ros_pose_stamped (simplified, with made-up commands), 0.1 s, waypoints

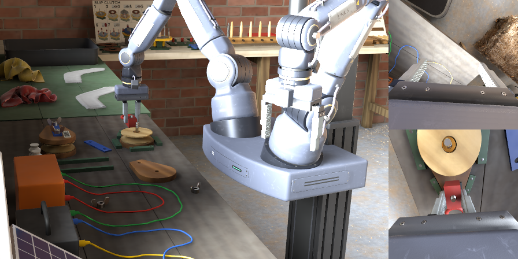R 232 -577 64, 0 0 -100, 99 -16 0, 30. L 259 400 287, 0 0 -100, -39 92 0, 110. Base. Camera 1042 1470 695, -44 -85 -29, -89 45 3
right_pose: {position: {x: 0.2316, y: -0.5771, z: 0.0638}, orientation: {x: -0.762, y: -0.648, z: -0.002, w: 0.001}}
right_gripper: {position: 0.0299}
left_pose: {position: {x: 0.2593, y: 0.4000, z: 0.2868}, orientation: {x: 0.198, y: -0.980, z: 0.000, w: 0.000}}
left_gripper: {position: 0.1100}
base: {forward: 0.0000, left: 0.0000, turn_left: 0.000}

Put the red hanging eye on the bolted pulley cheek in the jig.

right_pose: {position: {x: 0.2317, y: -0.5776, z: 0.0424}, orientation: {x: -0.759, y: -0.651, z: -0.002, w: 0.000}}
right_gripper: {position: 0.0000}
left_pose: {position: {x: 0.2597, y: 0.4007, z: 0.2864}, orientation: {x: 0.198, y: -0.980, z: 0.001, w: 0.001}}
base: {forward: 0.0005, left: 0.0006, turn_left: 0.000}
